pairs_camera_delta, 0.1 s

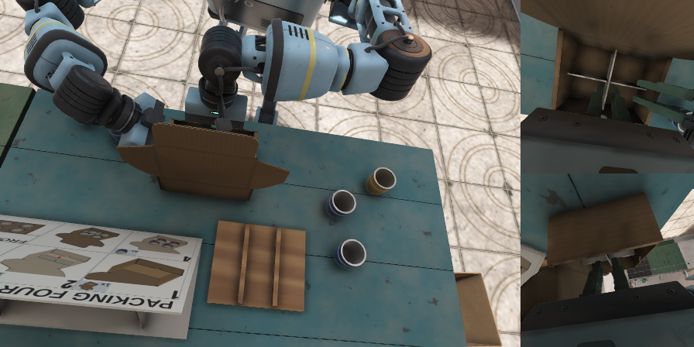R -164 -57 674, 63 37 68, 7 -90 42, 18. L -100 -64 677, -17 61 77, -98 -14 -11, 16. Base. Camera 697, 16 -41 -90

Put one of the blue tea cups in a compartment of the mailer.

R: position x=-16 y=-16 z=-19 rotation rx=-1.8 ry=-4.6 rz=-2.1 grip=+40 | L: position x=+33 y=+1 z=-20 rotation rx=-1.7 ry=-0.5 rz=-0.6 grip=+40 | base forward=+0 left=+0 turn_left=+0.0
